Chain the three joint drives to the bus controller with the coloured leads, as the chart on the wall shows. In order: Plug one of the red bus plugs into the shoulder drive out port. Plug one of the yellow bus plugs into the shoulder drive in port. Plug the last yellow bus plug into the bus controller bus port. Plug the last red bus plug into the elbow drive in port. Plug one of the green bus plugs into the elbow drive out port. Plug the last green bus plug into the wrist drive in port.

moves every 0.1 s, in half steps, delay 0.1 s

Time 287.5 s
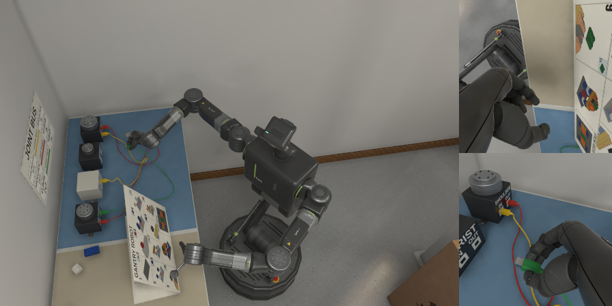C553 R386881552447584490481500598012t515533624i523559626m507560625r490543556l478542551e467837591 L464874415450550571446418520018t515476625i516430626m506456574r490460566l479461560e553837385

R479516494501502494500
R463528490501502489500
R451538489501500486500
R446540488501502486500
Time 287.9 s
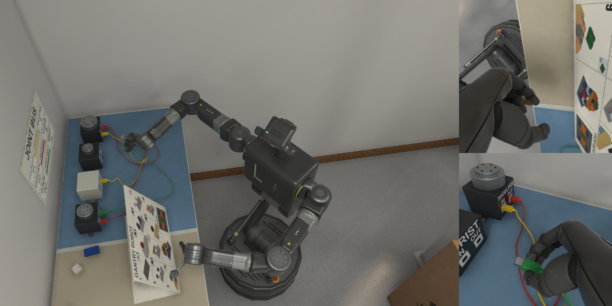C553 R381886551452587491483501598012t515533624i523559626m507560625r490543556l478542551e463837588 L464874415450550571446418520018t515476625i516430626m506456574r490460566l479461560e553837385

R444542489501502486500
R444540489501502486500
R446540488501502486500
R450536490503500487500
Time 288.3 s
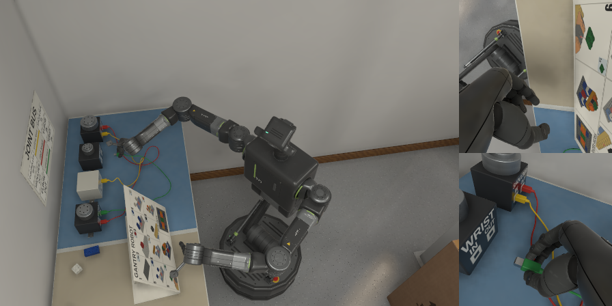C553 R369895549461592492484502599012t515533624i523559626m507560625r490543556l478542551e455838577 L464874415450550571446418520018t515476625i516430626m506456574r490460566l479461560e553837385

R457532489502500490500
R472520495502500493500
hold
R500498500
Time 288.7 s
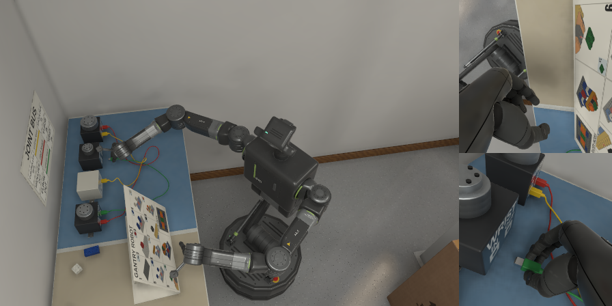C553 R361901548468595493484502599012t515533624i523559626m507560625r490543556l478542551e448840566 L464874415450550571446418520018t515476625i516430626m506456574r490460566l479461560e553837385

hold
hold
R487496497499498506500t502512497i500493498m499494498
R472496495501498510500
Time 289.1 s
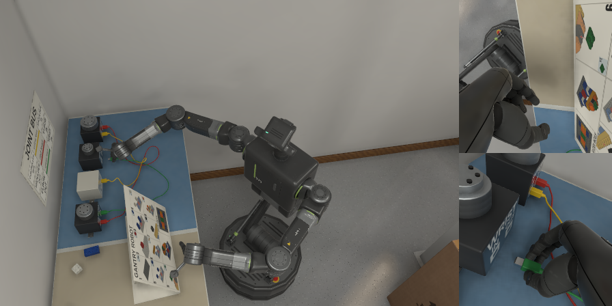C553 R361901548468594493484501599012t515533624i523559626m507560625r490543556l478542551e448840566 L464874415450550571446418520018t515476625i516430626m506456574r490460566l479461560e553837385

R468496493501498510500
R475496495501498507500
R482496497
R489496499
